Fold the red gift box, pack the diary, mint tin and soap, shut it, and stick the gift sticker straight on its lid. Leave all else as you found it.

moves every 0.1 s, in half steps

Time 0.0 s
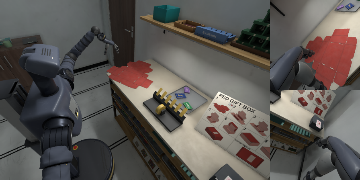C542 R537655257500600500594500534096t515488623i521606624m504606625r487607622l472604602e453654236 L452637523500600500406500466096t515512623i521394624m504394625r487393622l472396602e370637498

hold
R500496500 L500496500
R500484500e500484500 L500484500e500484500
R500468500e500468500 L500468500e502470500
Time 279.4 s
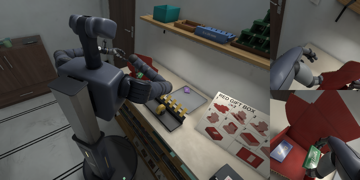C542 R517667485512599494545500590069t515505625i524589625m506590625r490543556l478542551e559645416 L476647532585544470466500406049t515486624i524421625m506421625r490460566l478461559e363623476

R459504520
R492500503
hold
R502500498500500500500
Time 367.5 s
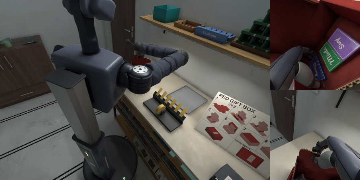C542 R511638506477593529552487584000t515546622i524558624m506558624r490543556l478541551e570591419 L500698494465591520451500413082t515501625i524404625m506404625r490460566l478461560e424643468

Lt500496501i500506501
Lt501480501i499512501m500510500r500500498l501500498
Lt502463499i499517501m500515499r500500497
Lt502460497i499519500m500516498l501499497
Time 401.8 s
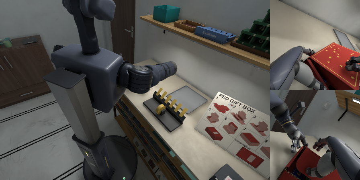C542 R497669486507587549528451583061t515509625i524584625m506584625r490541566l479539559e560612424 L496685508539542418420472448096t515512623i524395624m506393625r490460566l478460559e410637476

hold
hold
Li500499500
hold
Rt500504500
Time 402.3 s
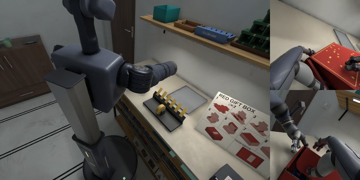C542 R497669486507587549528451583060t515509624i524584625m506584625r490541566l479539559e560612423 L496685508539542418420472448096t515512623i524395624m506393625r490460566l478460559e411637476

hold
hold
R500506502492500503500 Lm500501500
R501514504483500507500
R501520504481500507500
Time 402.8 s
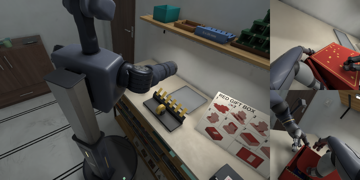C542 R497671486505590543529457586059t515510624i524584625m506584625r490541566l479539559e561611423 L496685508539542418420472448096t515512623i524394624m506393625r490460566l478460559e410637476

R500520502486500504500
R500518500492500501500t500502500 Li499502500
R500516500
R500516500
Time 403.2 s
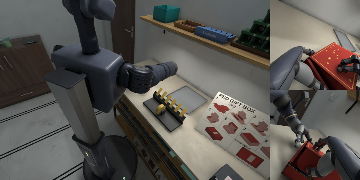C542 R497675486504593537530464588060t515510624i524584625m506584625r490541566l479539559e561612423 L496685508539542418420472448096t515512623i523395624m506393625r490460566l478460559e411637476

R500516500t500502500
R500512500498500500500m500500501
hold
hold
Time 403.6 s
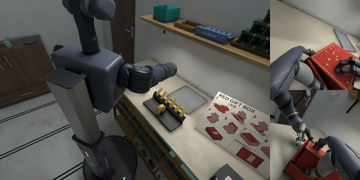C542 R497676486504593537530464589063t515508624i524585625m506586625r490541566l479539559e560613423 L496685508539542418420472448096t515512623i523395624m506394625r490460566l478460559e411637476

Rt500505500 Li501500500
Ri500499500m500498500
hold
Rm500497500
Rt500506500
hold
Rm500497500
hold
Rt500507500i500499501m500496500
hold
Li501500499
Rt500505500i499500500m500497500
Rt500507500i500498500r500500499
Rt500509499i500497499m500496499r500500497l500500498 Li500499499
Rt500508500
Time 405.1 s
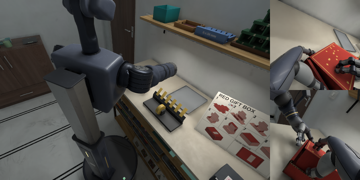C542 R497676486504593537530464589062t515508624i524584626m506585626r490541566l479539559e560613423 L496685508539542418420472448096t515512623i524395624m506394625r490460566l478460559e411637476

Rr500500497l500500497 Li500498499
Rr500500497
Rl500501498 Li501497498
Rt500506500i500499500m500497500r500501497l500501498
Rt500504500m500498500 Li501496498
